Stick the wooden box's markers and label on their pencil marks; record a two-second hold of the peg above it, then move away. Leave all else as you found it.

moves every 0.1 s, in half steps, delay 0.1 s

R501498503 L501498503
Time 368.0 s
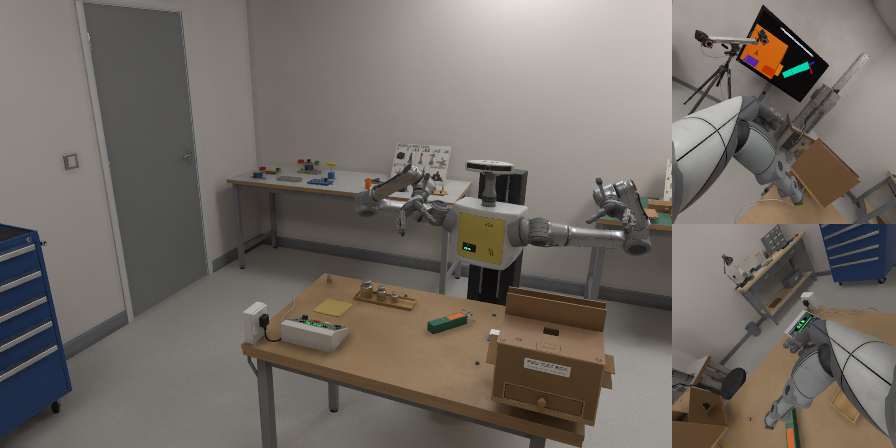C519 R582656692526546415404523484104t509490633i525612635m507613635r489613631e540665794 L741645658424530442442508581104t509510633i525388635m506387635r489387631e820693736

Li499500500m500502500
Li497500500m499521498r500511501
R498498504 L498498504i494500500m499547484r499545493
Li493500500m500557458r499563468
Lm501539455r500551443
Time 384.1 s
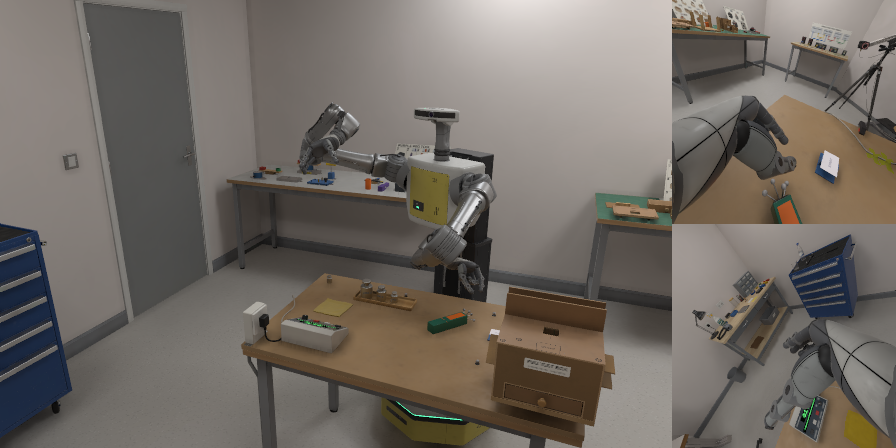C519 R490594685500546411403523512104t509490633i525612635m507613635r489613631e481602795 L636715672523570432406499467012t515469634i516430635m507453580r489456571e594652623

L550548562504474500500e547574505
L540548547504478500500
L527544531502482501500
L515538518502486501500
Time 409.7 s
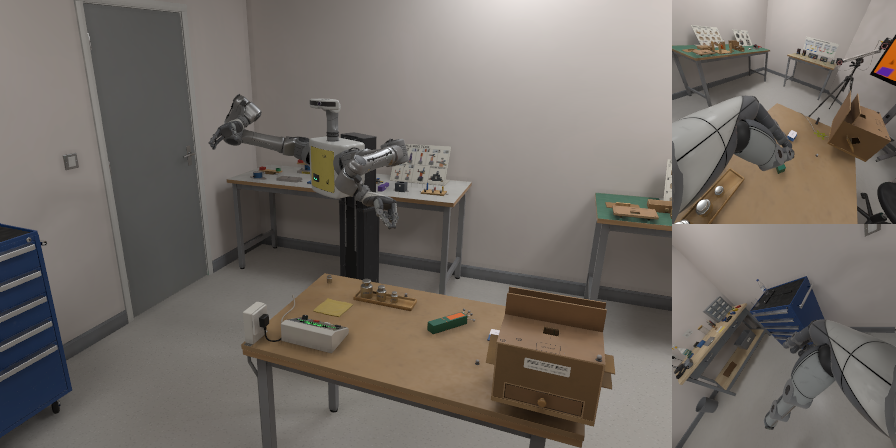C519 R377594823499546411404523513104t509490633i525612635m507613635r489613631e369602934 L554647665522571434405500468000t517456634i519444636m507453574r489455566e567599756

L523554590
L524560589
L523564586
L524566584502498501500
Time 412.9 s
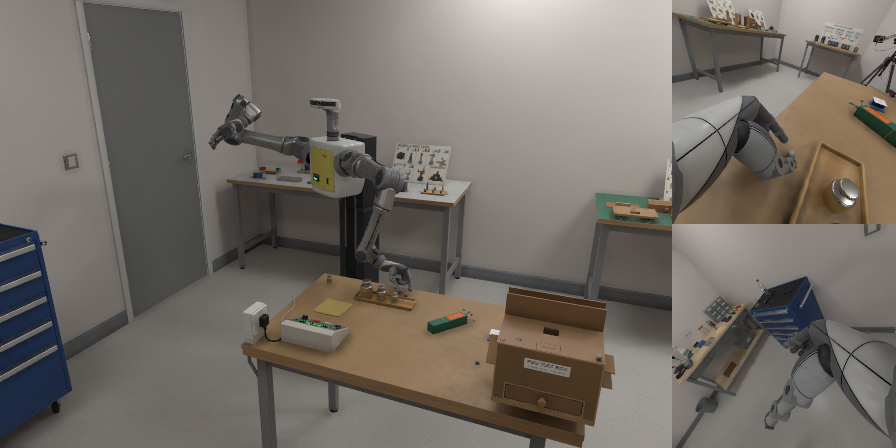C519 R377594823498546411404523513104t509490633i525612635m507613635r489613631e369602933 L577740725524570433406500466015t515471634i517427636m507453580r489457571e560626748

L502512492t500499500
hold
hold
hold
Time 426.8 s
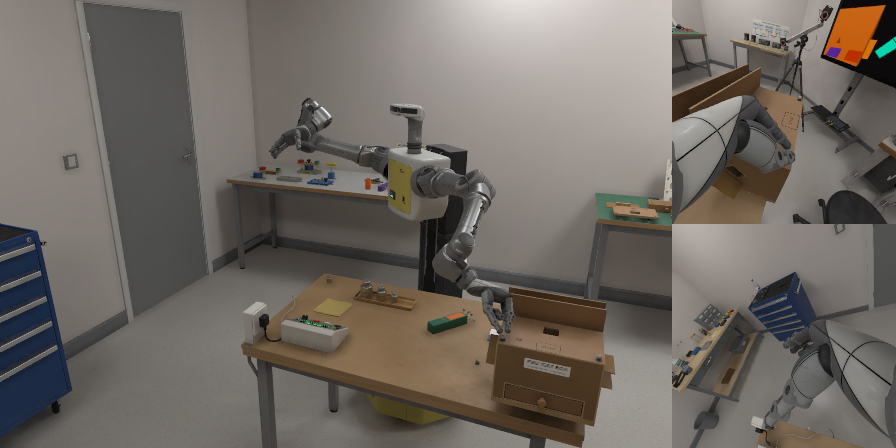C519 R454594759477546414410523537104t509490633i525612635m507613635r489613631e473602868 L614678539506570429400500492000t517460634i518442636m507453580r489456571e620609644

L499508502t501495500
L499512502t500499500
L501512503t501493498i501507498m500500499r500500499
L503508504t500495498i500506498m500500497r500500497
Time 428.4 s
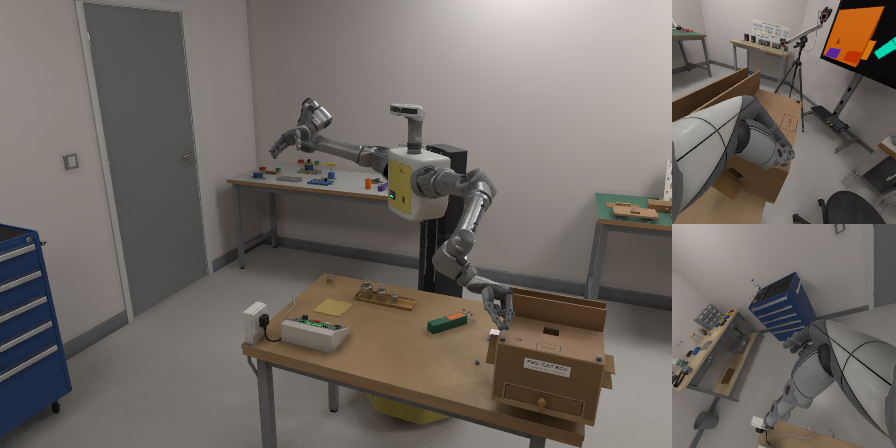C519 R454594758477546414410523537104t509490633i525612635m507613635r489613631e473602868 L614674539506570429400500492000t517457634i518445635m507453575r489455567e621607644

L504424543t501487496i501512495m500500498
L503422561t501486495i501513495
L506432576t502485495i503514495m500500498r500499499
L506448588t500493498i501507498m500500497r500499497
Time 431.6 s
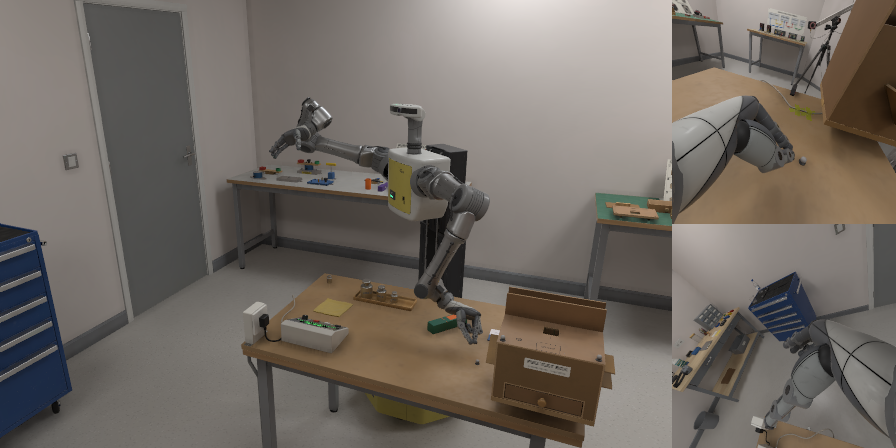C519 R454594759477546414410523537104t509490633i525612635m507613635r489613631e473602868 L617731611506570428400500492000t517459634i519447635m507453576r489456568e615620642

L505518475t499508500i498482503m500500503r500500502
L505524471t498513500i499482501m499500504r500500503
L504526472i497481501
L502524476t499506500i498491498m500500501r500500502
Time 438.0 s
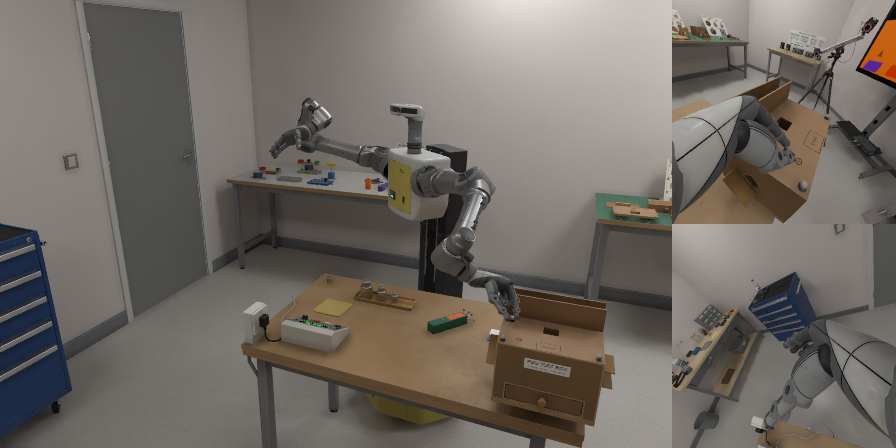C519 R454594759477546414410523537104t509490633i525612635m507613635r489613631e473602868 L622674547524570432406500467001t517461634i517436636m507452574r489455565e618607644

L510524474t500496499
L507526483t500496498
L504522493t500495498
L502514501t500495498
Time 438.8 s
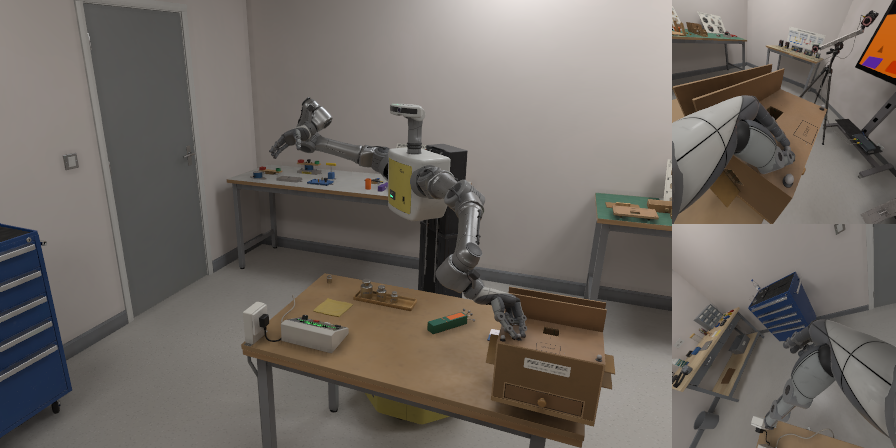C519 R454594759477546414410523537104t509490633i525612635m507613635r489613631e473602868 L624683540524570432406500467001t517461634i517437636m507452574r489455565e611617641

Lt499495499
Lt499495499
Lt499497499i500504499
Lt500499500i500501500
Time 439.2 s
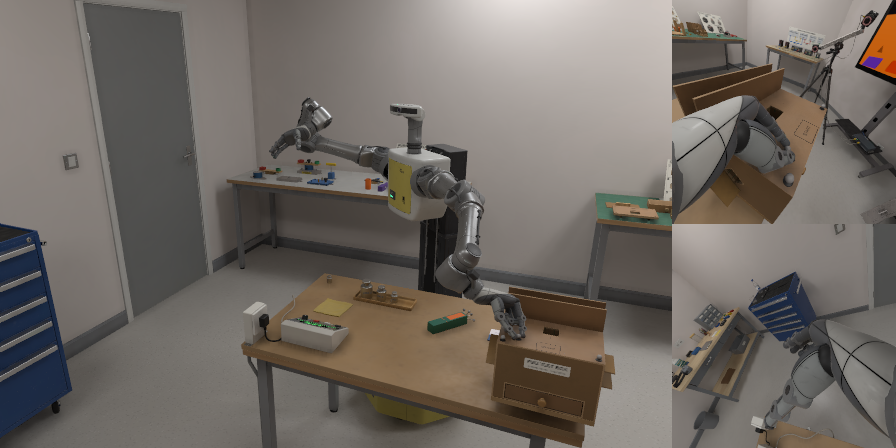C519 R454594759477546414410523537104t509490633i525612635m507613635r489613631e473602868 L624683540524570432406500467000t517461635i517436636m507452574r489455565e610617641

Lt500501500i500499500
hold
Lt500501500i500499500
Lt500502500i500499500
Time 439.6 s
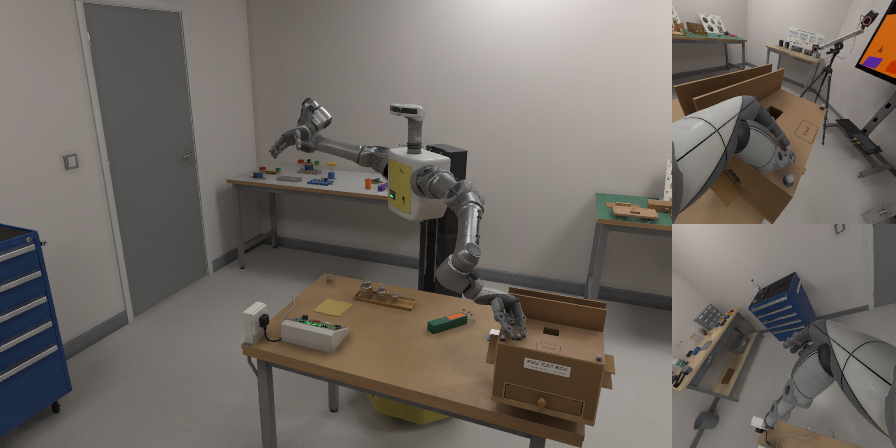C519 R454594759477546414410523537104t509490633i525612635m507613635r489613631e473602868 L624683540524570432406500467002t516462635i517435636m507452574r489455565e610617641

Lt499504500i499497500
Lt499507500i499495500m500500502r500501502
Lt499507500i500497499m500501503r500501504
Lt499507500i500499499m500501504r500501504
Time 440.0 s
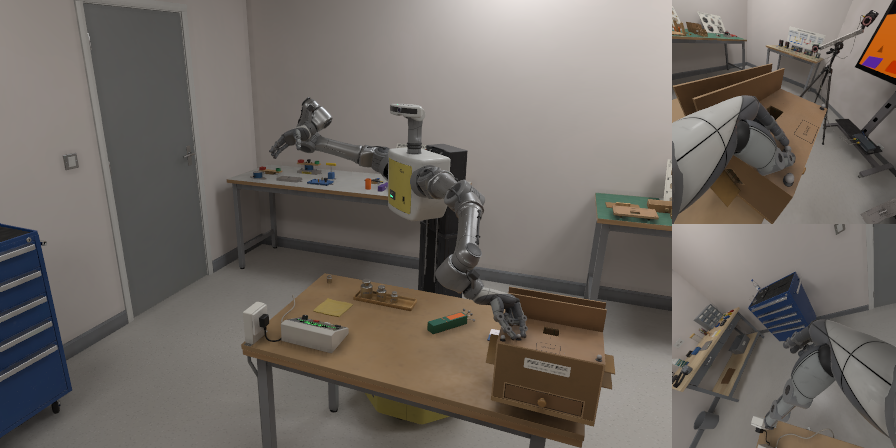C519 R454594759477546414410523537104t509490633i525612635m507613635r489613631e473602868 L624683540524570432406500467005t516464634i517432636m507452574r489456566e611617641

Lm500501503r500500503
Lt499504500m500500502r500500502
Lm499499502
L501490503
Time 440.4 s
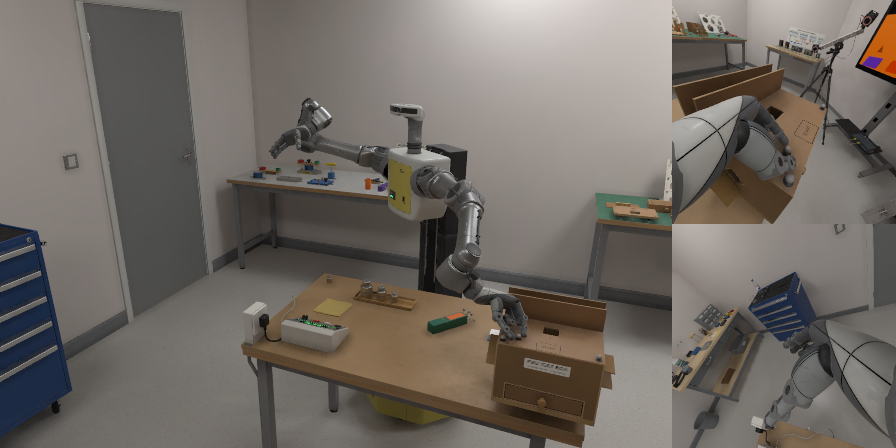C519 R454594759477546414410523537104t509490633i525612635m507613635r489613631e473602868 L624683540524570432406500467010t515469634i517431635m507454579r489456570e611617641

L503482504t500502501m500500501r500500501
L503474504t500498501
L503472504
L503480504t501497500
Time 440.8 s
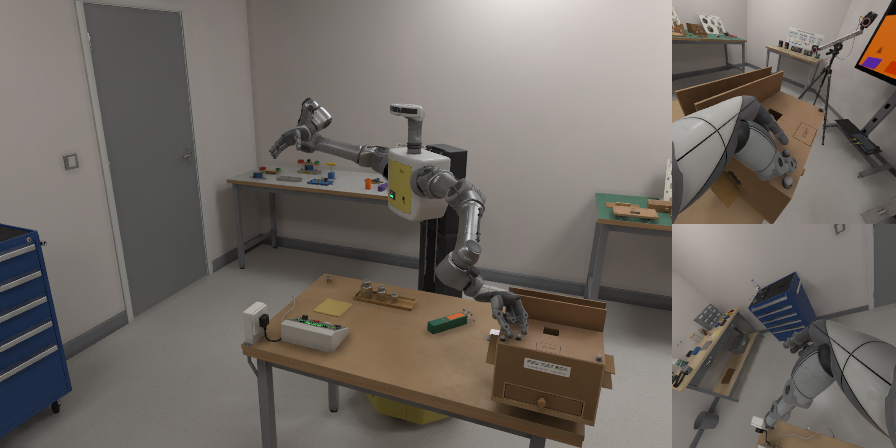C519 R454594758477546414410523537104t509490633i525612635m507613635r489613631e473602868 L624680540524570432406500467012t515471634i517431635m507453580r489456571e611615642

hold
hold
hold
Lt501496500i500503500
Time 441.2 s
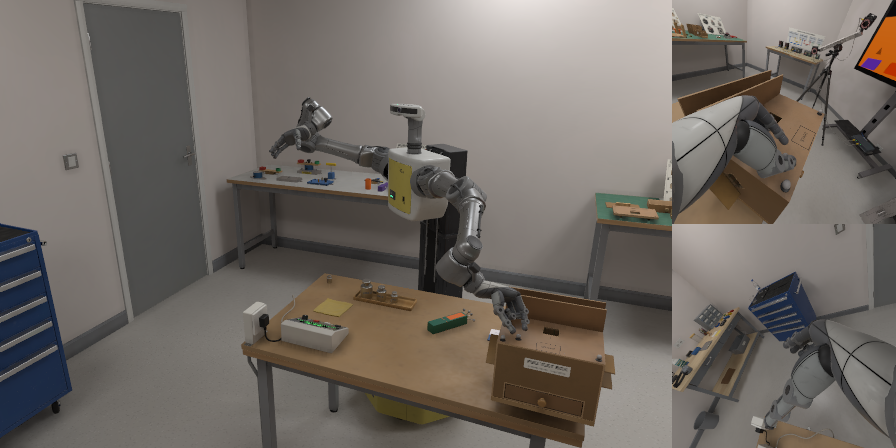C519 R454594759477546414410523537104t509490633i525612635m507613635r489613631e473602868 L624678540524570432406500467010t515468634i517431635m507453580r489456572e612614642

Lt501495500i500504500
Lt501495500i500504500
Lt501495500i500505500
Lt501495500
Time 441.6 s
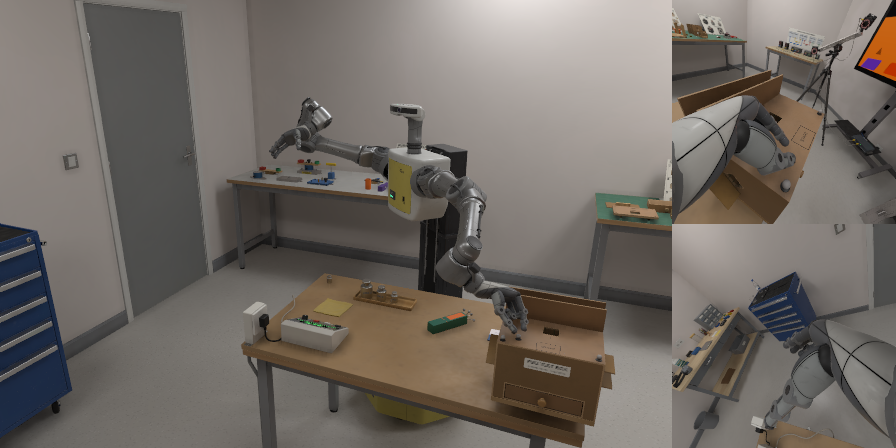C519 R454594759477546414410523537104t509490633i525612635m507613635r489613631e473602868 L624678540524570432406500467003t516463634i517435635m507453580r489456572e612614642

Lt501496500i501505500
Lt501495500i501505500
Lt501496500i501505500
L503500504i500504500
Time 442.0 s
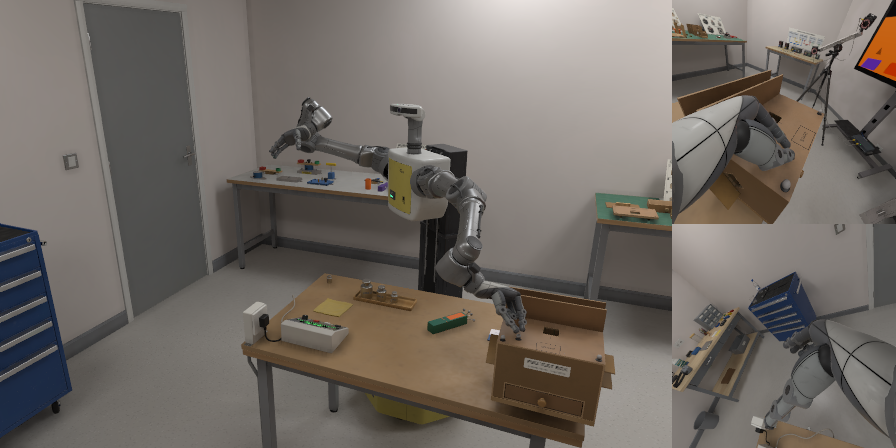C519 R454594759477546414410523537104t509490633i525612635m507613635r489613631e473602868 L624678540524570432406500467000t517458635i518440636m507453580r489456572e612614642

L505508503t501494498i501506498m500500499r500500499
L505512503t501486495i502515494m500500497r500500497
L503512504t502485494i503515494m500500496
L503508504t501494499i501505499r500500497
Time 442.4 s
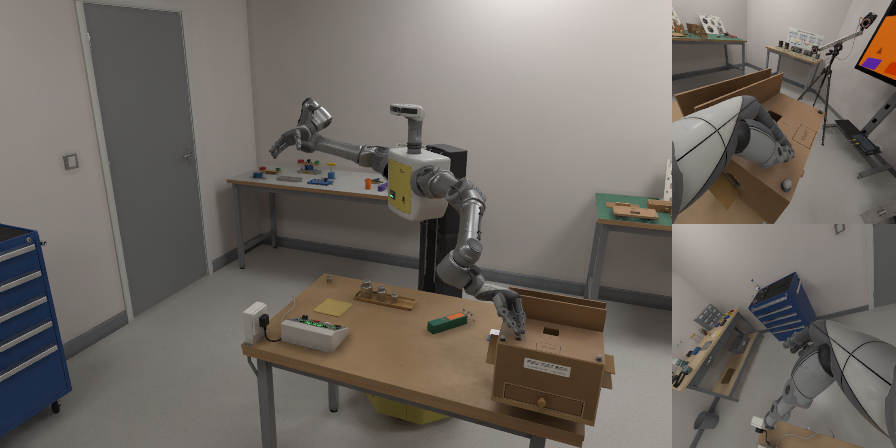C519 R454594759477546414410523537104t509490633i525612635m507613635r489613631e473602868 L624680540524570432406500467000t518455634i518444635m507453579r489456570e612615642

Lt501493498i501508498m500500497r500500497
Lt501492498m500500497r500500497
Lt501492498r500499498
Lt501491497
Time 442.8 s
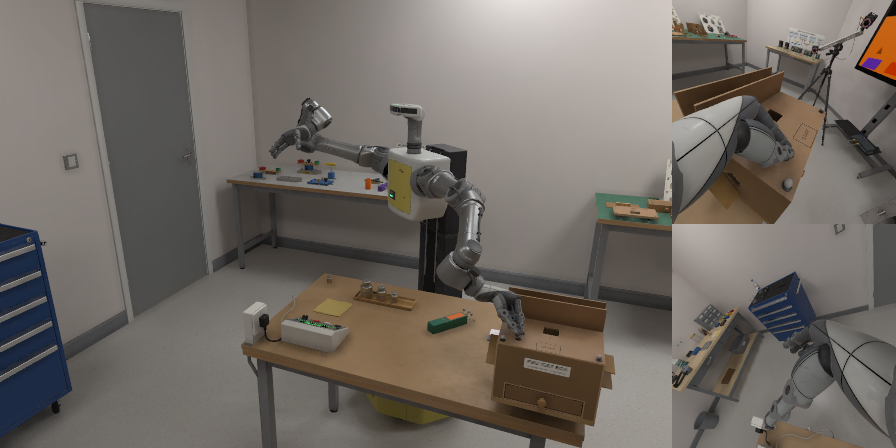C519 R454594759477546414410523537104t509490633i525612635m507613635r489613631e473602868 L625680540524569432406500467000t518455635i518444636m507453574r489456566e611616642

Lt501491497i502509497m500500501
Lt501491497r500500501
L501498503t501491497
L501488503t501492498i501508498
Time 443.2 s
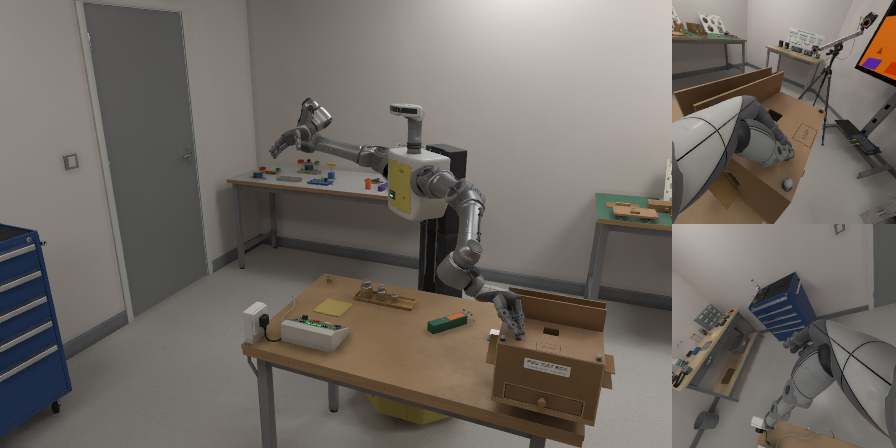C519 R454594759477546414410523537104t509490633i525612635m507613635r489613631e473602868 L624680540524569432406500467000t518455635i518443636m507453574r489455565e611616642

L501472503t501491497i501509497m500500501
L503454504t501492497i501508497
L513446509501502498500t501495499i500504499m500500501r500501501
L532446520506504494500t500498499i499500500m500500503r500501503
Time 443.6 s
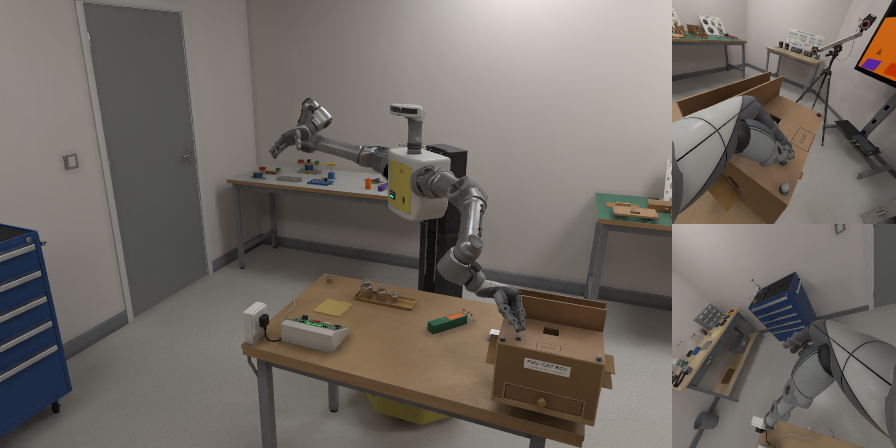C519 R454594758477546414410523537104t509490633i525612635m507613635r489613631e473602868 L625675540524570432406500467000t517456635i519445636m507453575r489455566e613613642

L553444532510504490500m500500503r500501504
L565442543511506488500t501489497i501509497r500500502
L567444557512508486500t501486496i502512496m500500497r500500497
L564450570513508484500t501494499i501504499r500500497
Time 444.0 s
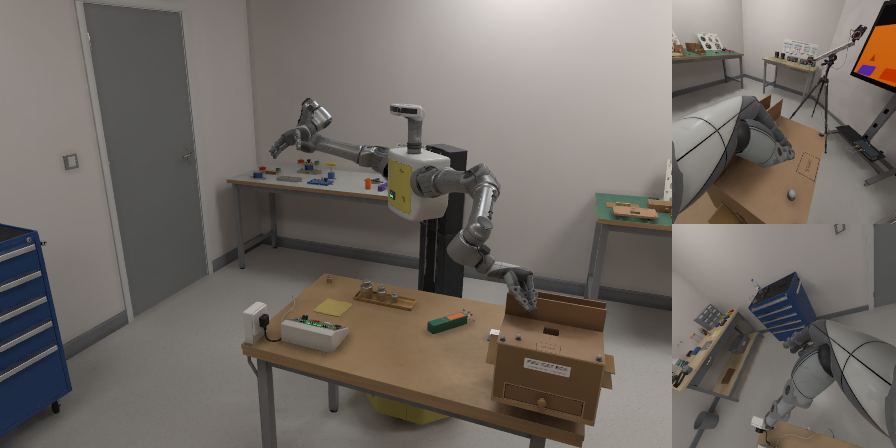C519 R454594758477546414410523537104t509490633i525612635m507613635r489613631e473602868 L635663546526572436405509471000t517456635i518444636m507453578r489457570e627603646

L559460578513508484500t500497499i500501500r500499497
L553472586512508486500m500500501r500499501
L545486593515506485500m500500503r500500502
L538498596515506485500t501496498i501503499r500501503e563484546
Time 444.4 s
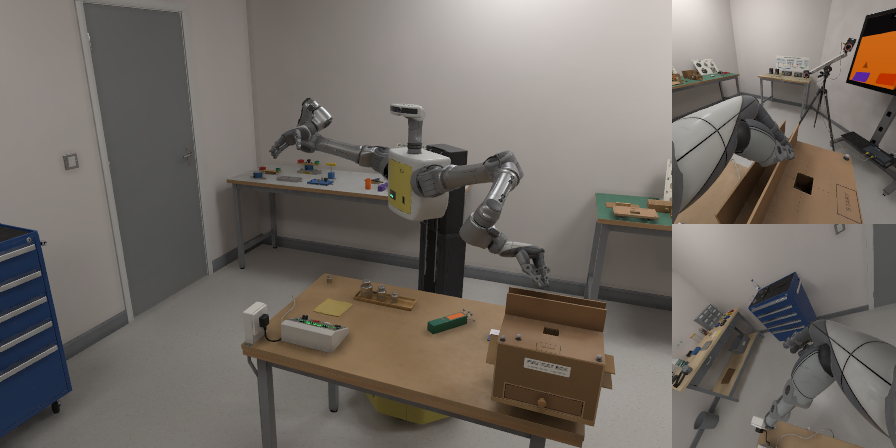C519 R454594759477546414410523537104t509490633i525612635m507613635r489613631e473602868 L648655563530575441405522479000t517456635i518444636m507453575r489456566e648595657

L530510599515506485500e555488544
L522522601515506485500e543488538
L514534599515506485500t501497499i500499500m500500501
L506542597515506485500i500499500r500500501
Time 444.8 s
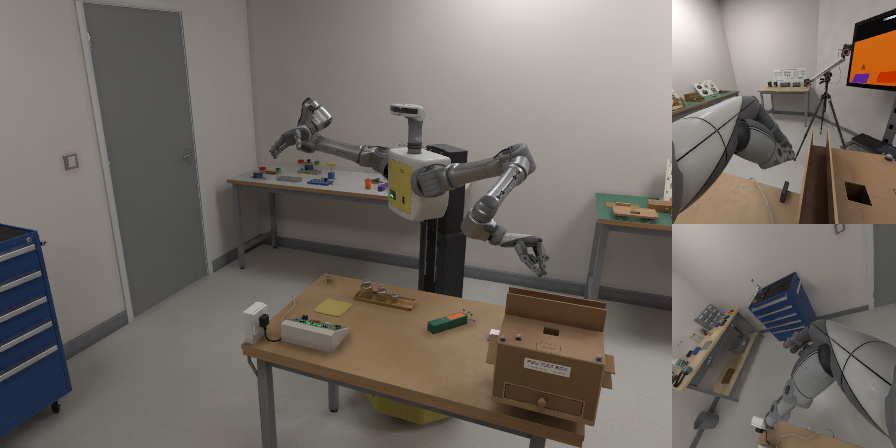C519 R454594759477546414410523537104t509490633i525612635m507613635r489613631e473602868 L654657584536577447407534487000t517458635i519445635m507453578r489457569e661591668

L499550593517506486500m500500501e491480504
L494558590517506486500t501497499m500500501
L489564586515506485500r500500501
L485568581515506485500
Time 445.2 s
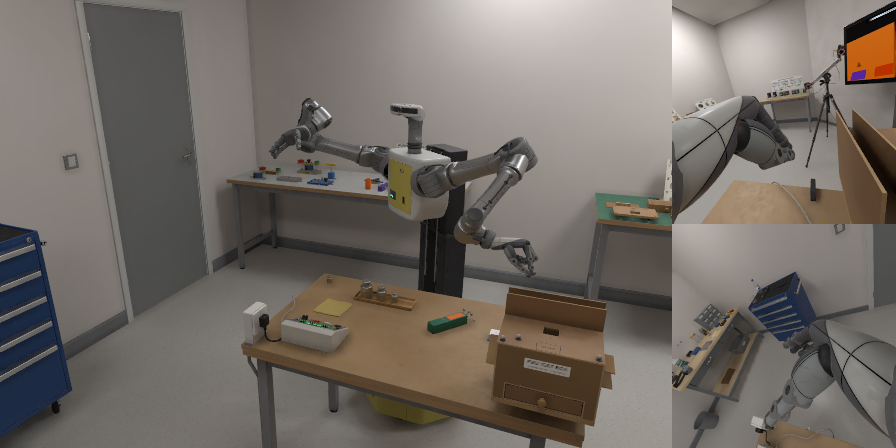C519 R454594759477546414410523537104t509490633i525612635m507613635r489613631e473602868 L654668605541578452411545497000t517458635i519445635m507453579r489457570e662587670

L479574575517506486500
L476578569517506486500
L473582565517506486500
L469584561515506485500
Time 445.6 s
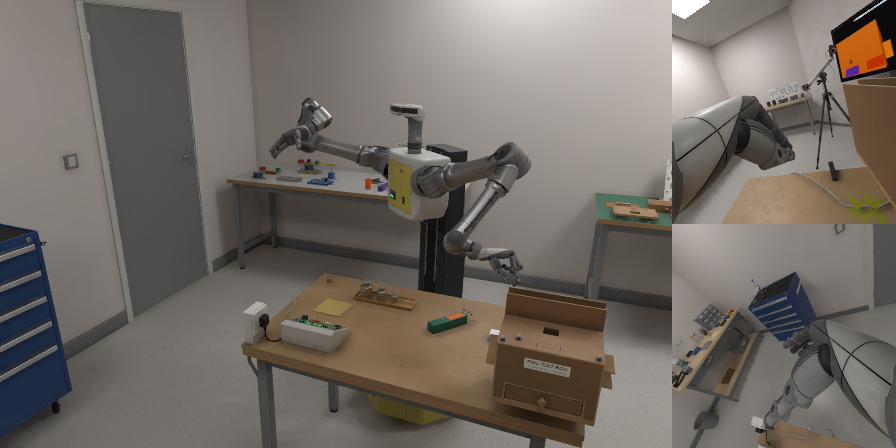C519 R454594759477546414410523537104t509490633i525612635m507613635r489613631e473602868 L650684621547578458417555508000t517458635i519446635m507453579r489457571e652592661

L466586557515506485500
L465586551515506485500
L463590546517508486500e391586449
L462590541517508486500e389592461
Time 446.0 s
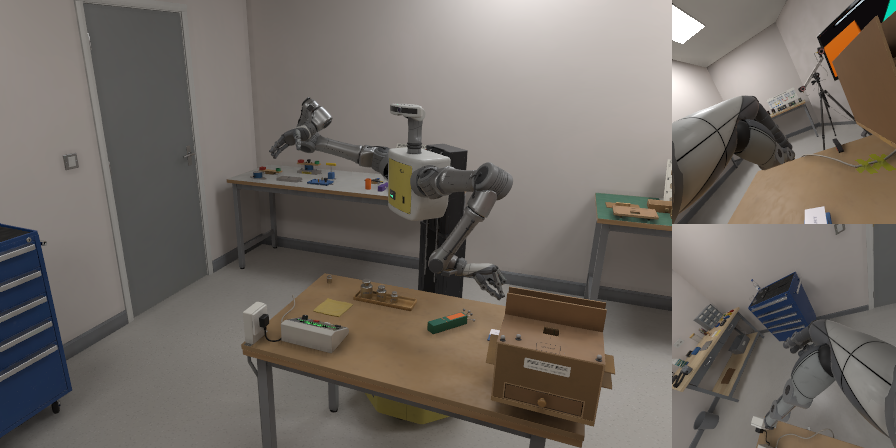C519 R454594759477546414410523537104t509490633i525612635m507613635r489613631e473602868 L643703633553576463424562518000t517458635i519446635m507453579r489457571e631607647

L460584535514506487500e393592475
L464576528510504490500
L471562520509504491500
L478546515508504493500i500498500
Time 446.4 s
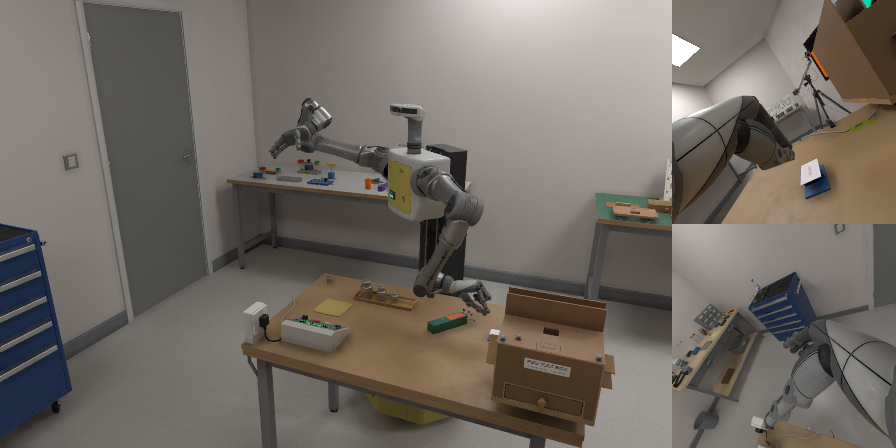C519 R453594758477546414410523537104t509490633i525612635m507613635r489613631e473602868 L635721641559573467432568529000t517458635i519446635m507453579r489457571e609627641

L487528511506504497500
L494510506
hold
hold
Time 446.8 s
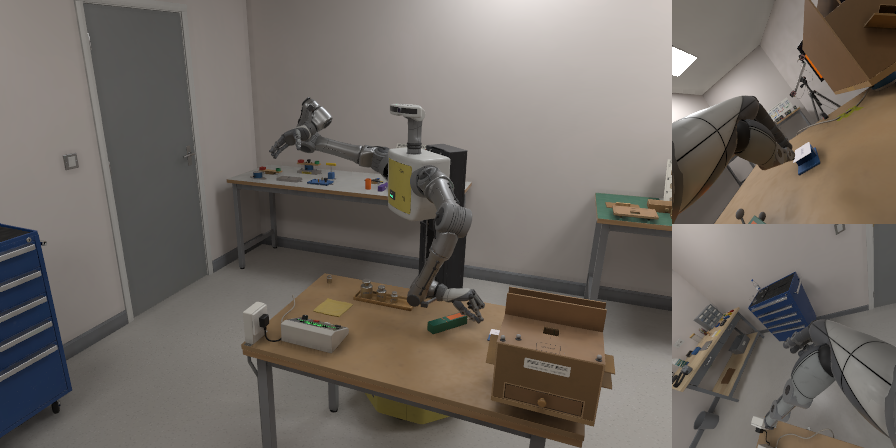C519 R454594759477546414410523537104t509490633i525612635m507613635r489613631e473602868 L631729643561573469436569533000t517458635i519446635m507453579r489457571e602635641

hold
Lt501497499
hold
hold
Lr500500499
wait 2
L509510496
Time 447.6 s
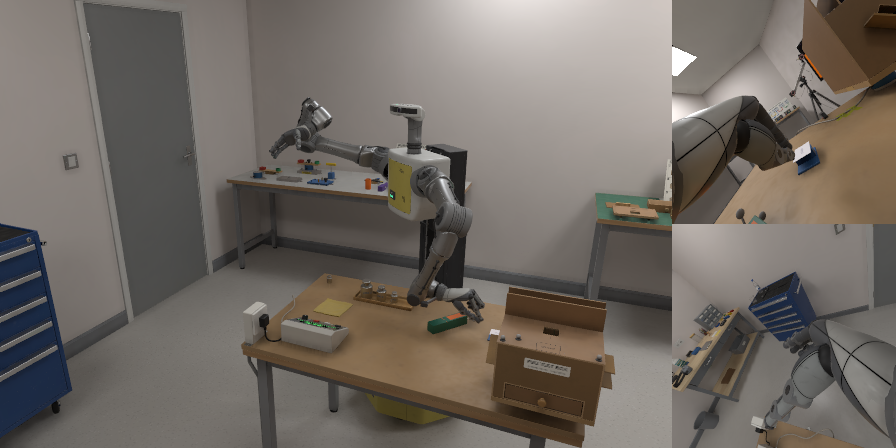C519 R454594759477546414410523537104t509490633i525612635m507613635r489613631e473602868 L631729643561573469435568533000t517459635i519446635m507453579r489457570e603634641

L518522492t500502499i499493501
L521526491t499509499i498483502r500500501
L519526490t498513499i498484500m500500501
L520522493t498510500i498486500
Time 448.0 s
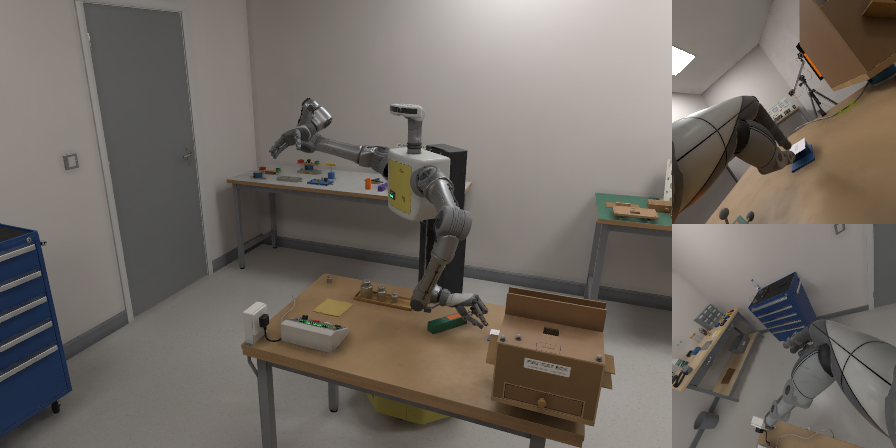C519 R454594758477546414410523537104t509490633i525612635m507613635r489613631e473602868 L635734641561573469435569533002t516464634i518438637m507453579r489457571e603637641

L520516493i499494498
L518508492t500501500
L520502493t500499500
L520498493
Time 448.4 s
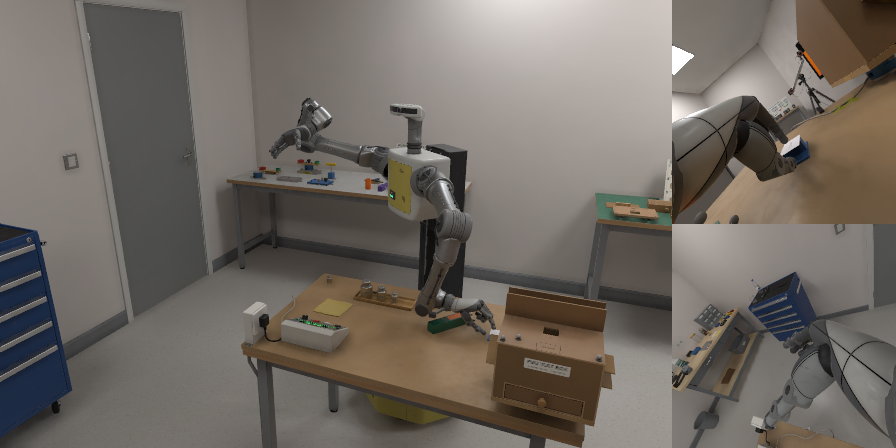C519 R454594759477546414410523537104t509490633i525612635m507613635r489613631e473602868 L639737638561573469435569533014t515471634i516429636m507453580r489457571e603640642

L518498492
L517498494
L515496494t500499500
L508496498
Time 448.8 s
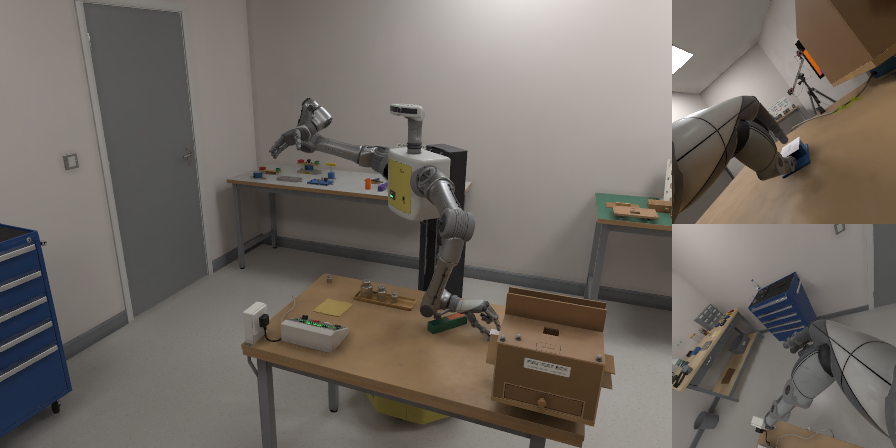C519 R454594759477546414410523537104t509490633i525612635m507613635r489613631e473602868 L643737636561573469435568533013t515470634i516429636m507453580r489457571e605639641

hold
hold
L501494503i500502500
L501492503t500497500i500505500
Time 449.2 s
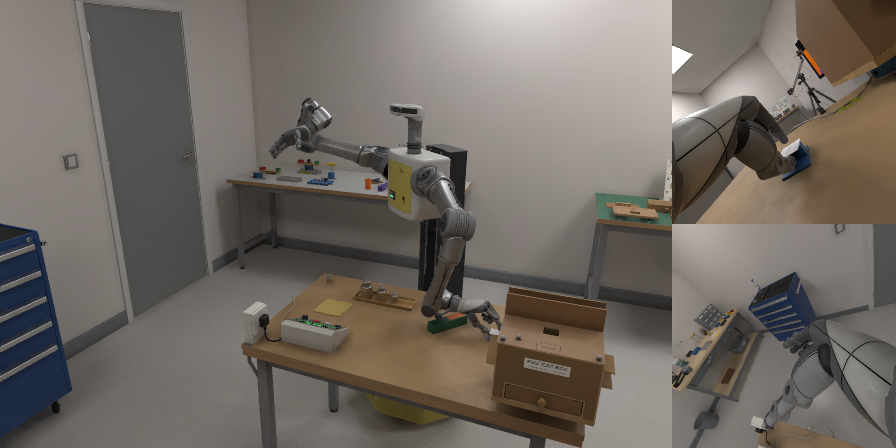C519 R454594759477546414410523537104t509490633i525612635m507613635r489613631e473602868 L643737636561573469435568533012t515469634i516429636m507453580r489457571e606639641

L501492503
L498492504t501497501i501505500
Lt501497500i501505500
L498494504t501496500i501505500
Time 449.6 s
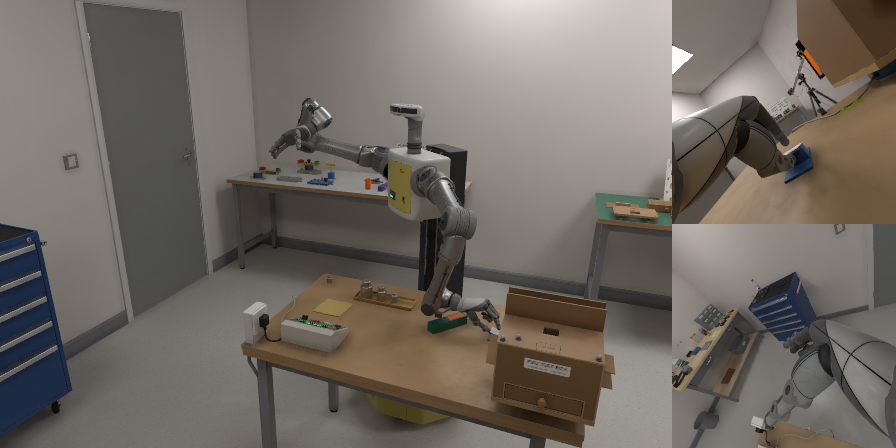C519 R454594759477546414410523537104t509490633i525612635m507613635r489613631e473602868 L643736636561573469435568533006t516466634i517435636m507453580r489457571e607638641

L498494504t501495500i500505500
L498494504i500506500
L498494504t501496500i501506499
L498496504t501496500
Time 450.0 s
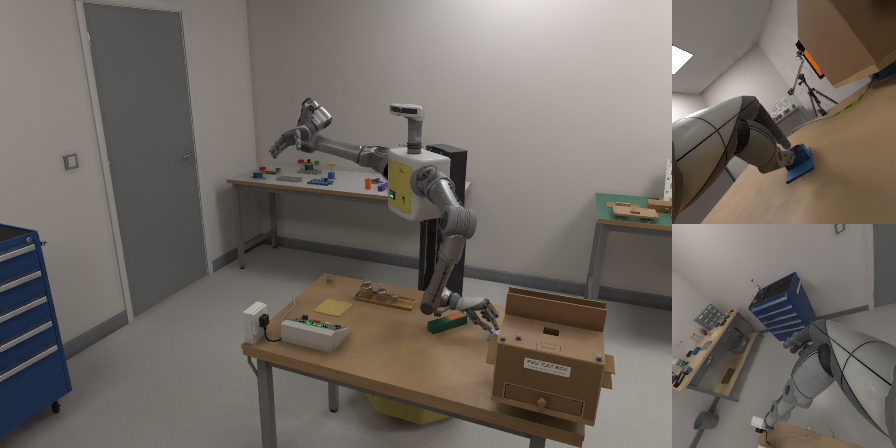C519 R454594759477546414410523537104t509490633i525612635m507613635r489613631e473602868 L642735637561573469435568533000t517461634i517441636m507453580r489457571e607637641

L499496502t500496500
L501492503t501495500i500499500
L501484503t500498500i499500500
L501478503t500496498i500506498m500500499
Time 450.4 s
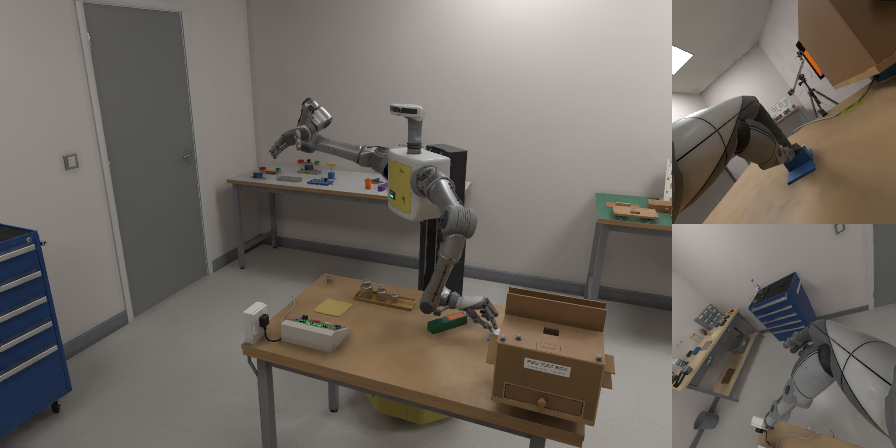C519 R454594758477546414410523537104t509490633i525612635m507613635r489613631e473602868 L642734637561573469435568533000t517457635i518442636m507453580r489457571e607636641

L501466503t501492496i502511496m500500497r500500497
L501452503t501489496i502512496m500500496
L497442505t501489496r500500497
L490440506t501489496m500500497r500500497
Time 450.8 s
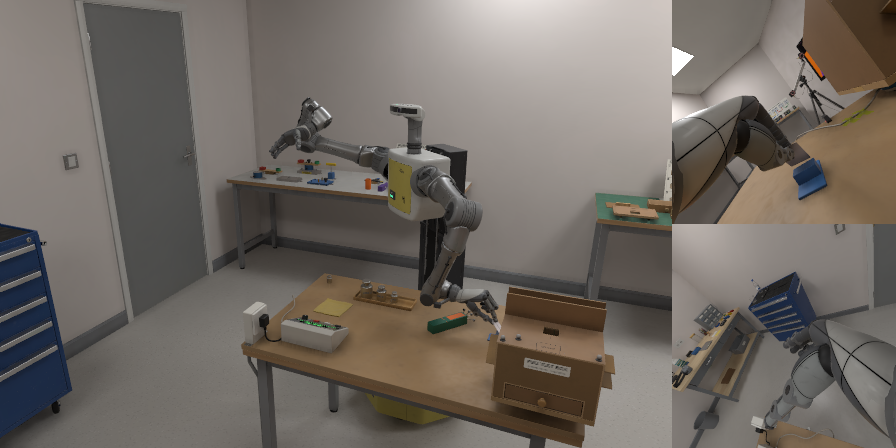C519 R454594758477546414410523537104t509490633i525612635m507613635r489613631e473602868 L642725637561573469435568534000t517457634i518444635m507453577r489457568e610630641

L471446502501506507500t501489496m500500497r500500497
L452452496501516514500t501489496i502509496m500500497r500499497
L433450493502522517500t501489496m500500497r500499497
L424446492503524520500t501489496m500500497r500499497
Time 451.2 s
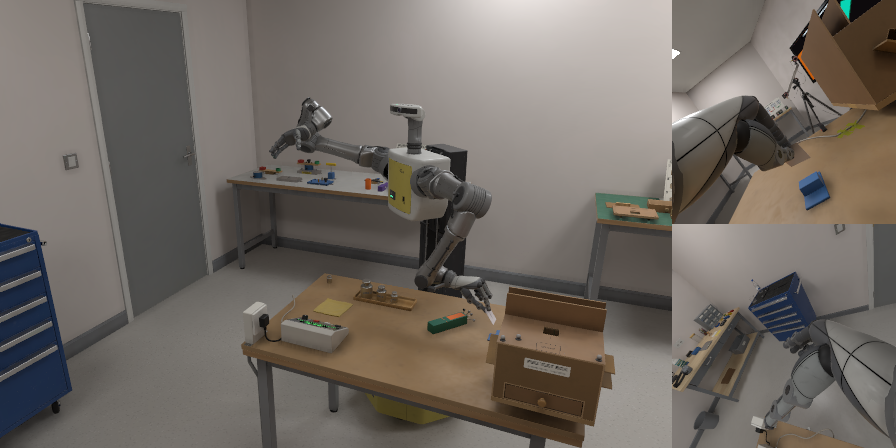C519 R454594759477546414410523537104t509490633i525612635m507613635r489613631e473602868 L633714636552578466433563540000t517457634i518445635m507453573r489456564e617618642

L418446491503526524500t501490497m500500497r500499497
L418446491501528523500t501490497i501510496m500500497
L416448490501528523500
L416450490503526524500t501490497m500499498r500498499
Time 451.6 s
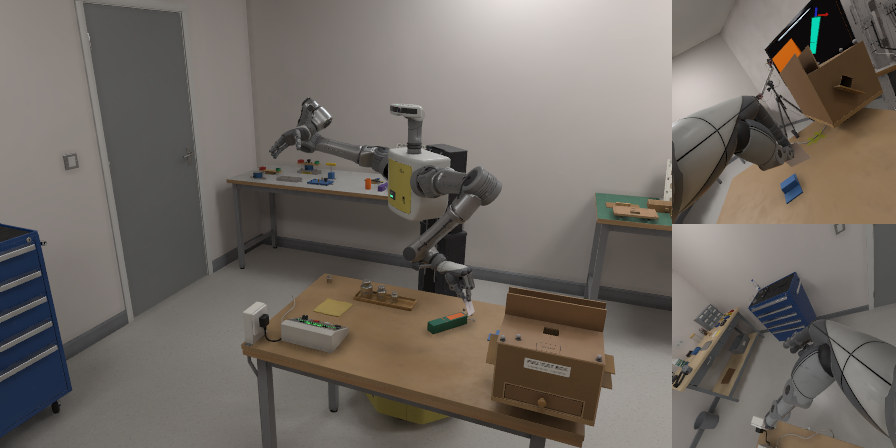C519 R454594759477546414410523537104t509490633i525612635m507613635r489613631e473602868 L614703634531586459433550554000t517456634i518444635m507453569r489455561e625607645

L415452488503526524500
L415452488503528524500
L414452489503528524500
L414452489503528524500
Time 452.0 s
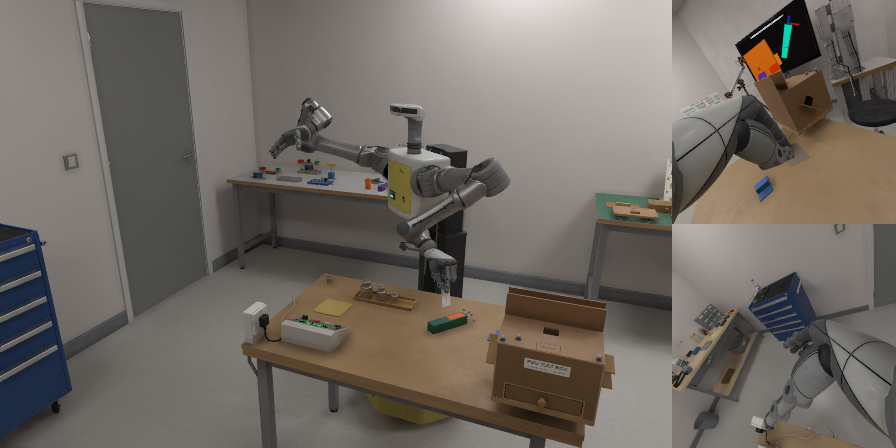C519 R454594759477546414410523537104t509490633i525612635m507613635r489613631e473602867 L594692631507591458437536569000t517456634i518444635m507452568r489453560e633601649

L413452488503528524500
L414452487502528526500
L415452488503526527500
L415452488504526525500
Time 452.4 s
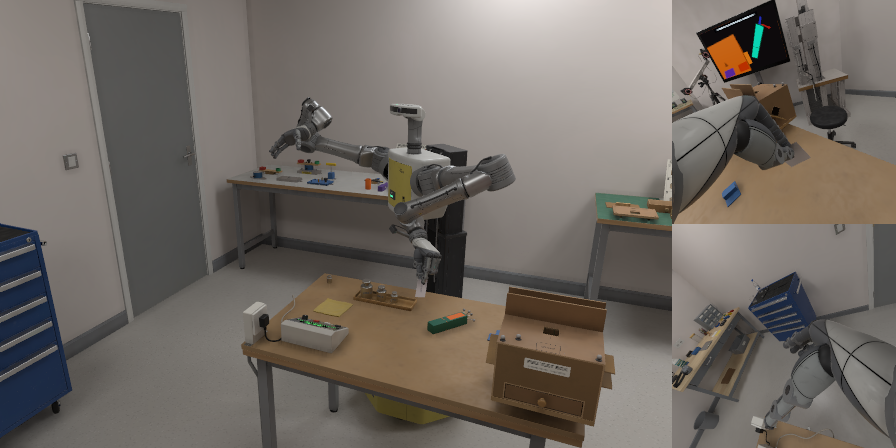C519 R454594759477546414410523537104t509490633i525612635m507613635r489613631e473602868 L574682628482590461447524581000t517456634i518444635m507452568r489453560e638598652

L415450488503528524500
L415450488502528526500e513500505
L416448486503528527500e511504504
L418446487504528525500e510502503
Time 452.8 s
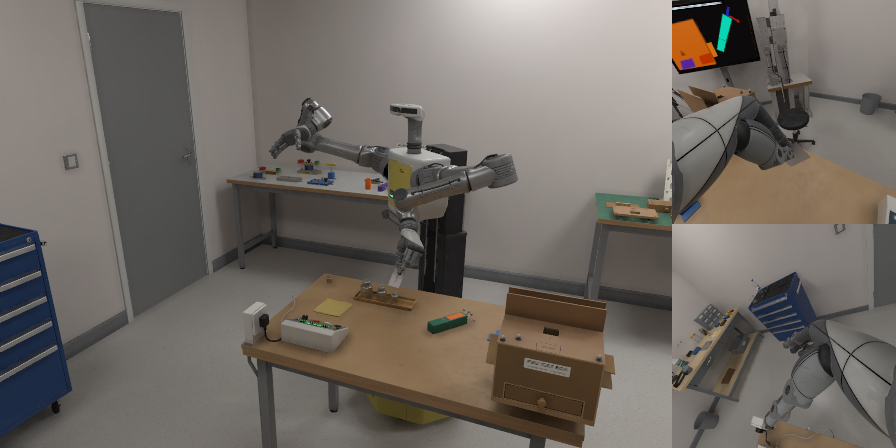C519 R454594759477546414410523537104t509490633i525612635m507613635r489613631e473602867 L554672625459586470461513591000t517456634i518444635m507452568r489453560e642597654

L420444488504528525500
L420440488503528527500
L424434488502528526500
L432432487502526526500
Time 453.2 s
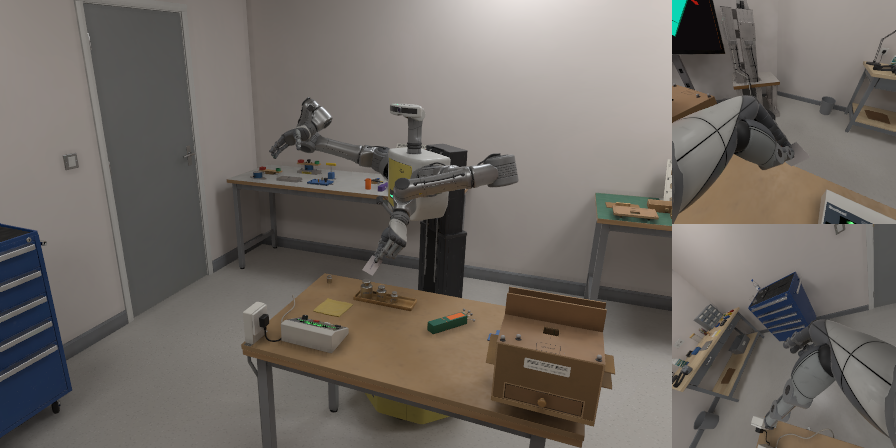C519 R454594759477546414410523537104t509490633i525612635m507613635r489613631e473602868 L535659622439578483479505598000t517456634i518444635m507452568r489453560e643597654

L444430490503524524500
L460432494503522520500
L477444496502518517500
L489456499502512513500
